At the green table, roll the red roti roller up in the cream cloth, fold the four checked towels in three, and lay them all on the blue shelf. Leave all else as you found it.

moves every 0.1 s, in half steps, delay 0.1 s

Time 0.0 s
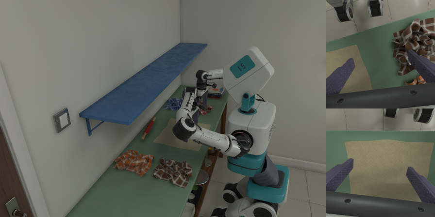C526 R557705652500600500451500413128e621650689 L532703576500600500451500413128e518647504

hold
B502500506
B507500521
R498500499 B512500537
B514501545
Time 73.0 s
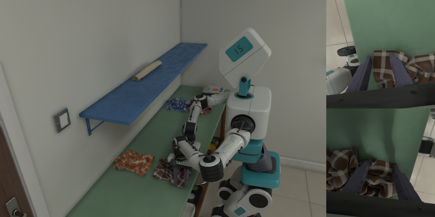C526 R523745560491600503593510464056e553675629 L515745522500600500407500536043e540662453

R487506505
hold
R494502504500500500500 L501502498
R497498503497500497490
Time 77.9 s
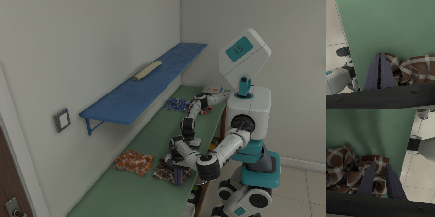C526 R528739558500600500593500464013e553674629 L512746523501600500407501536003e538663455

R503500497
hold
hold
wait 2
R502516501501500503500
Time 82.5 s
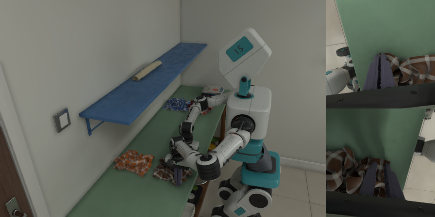C526 R525746559500600500593500464018e553678629 L512746523500600500407500536003e538663455

R492506503
R494506504500500500496
R492508503
R492508503500500500494
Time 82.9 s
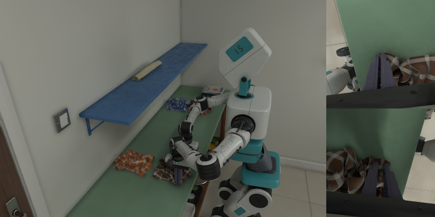C526 R525746559500600499593500464013e553678629 L512746523500600500407500536003e538663455

R491506505502500501494
R490506504502502501495
R491506505500502500495
R492508503500500500495
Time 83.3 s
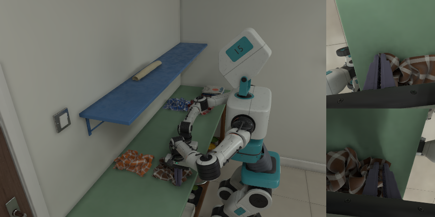C526 R524746560500600500593500464010e553677629 L512746523500600500407500536003e538663455

hold
hold
R497486507501502503500 L496484500
R498464510 L498462499
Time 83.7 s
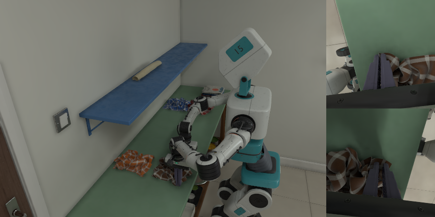C526 R524746560501600500593499464010e553677629 L512746523500600500407500536003e538663455

R504446510 L502444501
R512436514501500503500 L504436500
R515432521 L507432505501500503500
R519432527501500503500 L509432510
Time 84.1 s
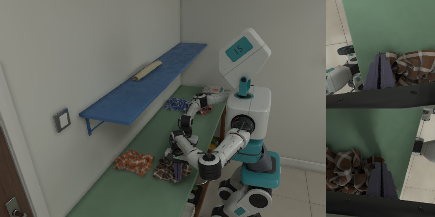C526 R524736562498600500593502463003e552673632 L512735523500600500407500536003e539661454

R523432534503500503500 L510432517501500503500
R523434538503500503500e501446539 L511434524502500505500
R526436541503500503500 L514436528502500505500
R527436544502500505500e509442541 L514438528502500505500
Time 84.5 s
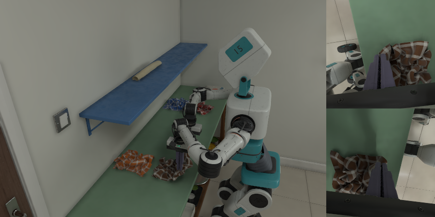C526 R529721569495600501593505464003e553664640 L514720527496600502407496536003e539658454

R524438545502500505500e514430545 L514438530502500505500e483470519
R522438546503500503500e518432540 L515438530502500505500
R522438546503500503500e520442539 L514438530502500505500
R520438545502500505500e527438540 L513440531502500505500
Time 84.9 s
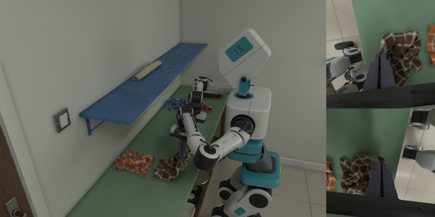C526 R535707579491600503593510464003e556650650 L517706533492600503407491536003e535652458

R520438545504500506500e529442538 L512440533502500505500
R519440547504500506500e535440536 L514440534502500505500
R518440549504500506500e540440539 L513440536503500508500
R518440549504500506500e538454538 L513440536503500508500
